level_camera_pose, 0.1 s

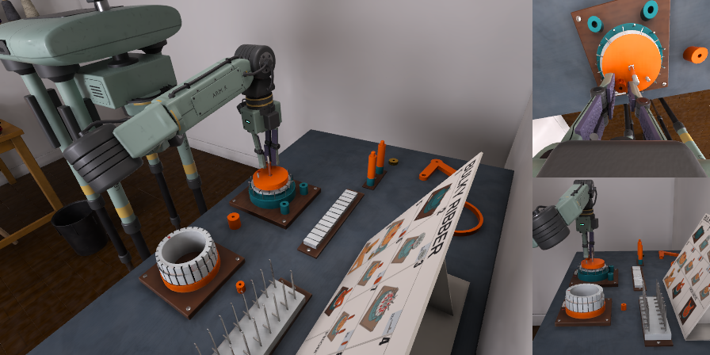R -45 409 699, 0 100 -1, -76 -1 -65, 19. Base. Camera 516, -6 55 83, 99 11 0
R489602425500600499424499435019 B500500500

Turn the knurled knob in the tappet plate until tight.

R489602425500600499467499406019
